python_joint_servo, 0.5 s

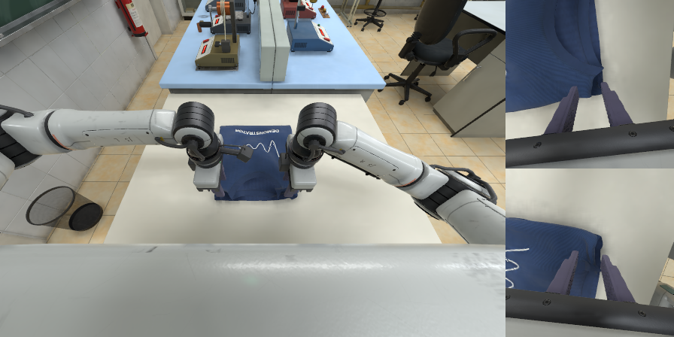R joints 49 29 -61 121 -123 111 166, 366 -107 858, 7 0 -100, -100 1 -7, 42. L joints 76 33 -90 120 -107 89 -4, 367 97 859, 7 0 -100, -100 1 -7, 42. Torso joints 365. Base. Head 0 58. Camera 139 0 1320, 53 0 -85, 0 -100 0
right.servo_j([0.860, 0.511, -1.065, 2.111, -2.139, 1.935, 2.894])
right.gripper.move(0.042)
left.servo_j([1.334, 0.583, -1.570, 2.094, -1.876, 1.553, -0.064])
left.gripper.move(0.042)
torso.move(0.365)
base.move(0.000, 0.000, 0.000)
head.move(0.000, 1.012)

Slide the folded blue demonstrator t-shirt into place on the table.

right.servo_j([0.809, 0.530, -1.128, 2.137, -2.263, 1.867, 2.902])
left.servo_j([1.291, 0.583, -1.602, 2.064, -1.924, 1.515, -0.082])
left.gripper.move(0.039)
